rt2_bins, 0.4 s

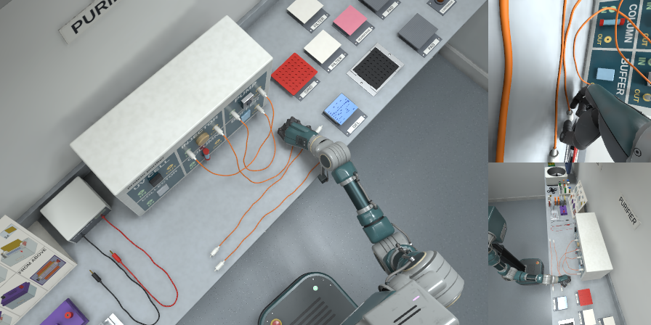R 593 -334 4, 55 -54 -64, 70 72 -1, 14, tips 17 26 106, 17 68 108, 6 44 74, -10 40 66, -21 39 60. Base. Camera 292 161 1483, 20 -19 -96, -66 -76 1

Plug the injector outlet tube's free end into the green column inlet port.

0 128 128 128 128 128 128 237 129 132 128 129 124 128 128 128 128 128 128 128 128 128 128 128 128 128
